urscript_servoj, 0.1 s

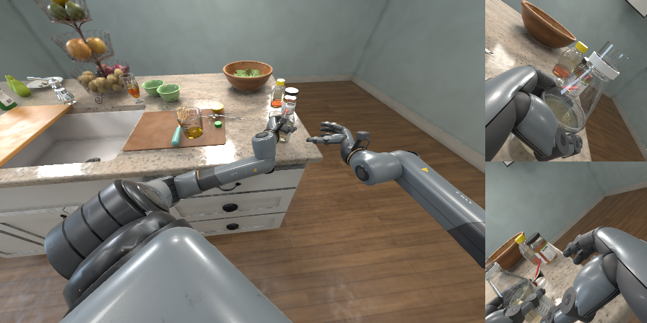R joints 60 37 -58 81 -123 15 -88, 653 135 115, 8 95 -30, 100 -8 0, 88, tips 17 -6 124, 28 99 125, 6 99 125, -17 99 121. L joints 14 42 -27 107 -22 -52 149, 678 257 86, 86 -41 -30, -43 -90 1, 39, tips 16 -17 122, 26 -71 123, 6 -74 124, -16 -80 121. Torso joints 634. Camera 114 51 476, 53 43 -73, 63 -78 0
servoj([1.0534, 0.6495, -1.0108, 1.4105, -2.1382, 0.2591, -1.5395]) # right
rq_move(21) # right
set_thumb([0.017, -0.006, 0.124]) # right
set_index([0.028, 0.099, 0.125]) # right
set_middle([0.006, 0.099, 0.125]) # right
set_ring([-0.017, 0.099, 0.121]) # right
servoj([0.2366, 0.7343, -0.4706, 1.8758, -0.3900, -0.9162, 2.6012]) # left
rq_move(153) # left
set_thumb([0.016, -0.017, 0.122]) # left
set_index([0.026, -0.071, 0.123]) # left
set_middle([0.006, -0.074, 0.124]) # left
set_ring([-0.016, -0.080, 0.121]) # left
set_torso([0.634])

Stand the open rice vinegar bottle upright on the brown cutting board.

servoj([1.0508, 0.6493, -1.0084, 1.4132, -2.1425, 0.2604, -1.5382]) # right
rq_move(22) # right
set_middle([0.006, 0.098, 0.124]) # right
set_ring([-0.017, 0.098, 0.121]) # right
servoj([0.2522, 0.7773, -0.4377, 1.9478, -0.3048, -0.9696, 2.5470]) # left
rq_move(191) # left
set_thumb([0.020, -0.048, 0.115]) # left
set_index([0.025, -0.053, 0.119]) # left
set_middle([0.006, -0.064, 0.121]) # left
set_ring([-0.016, -0.074, 0.120]) # left
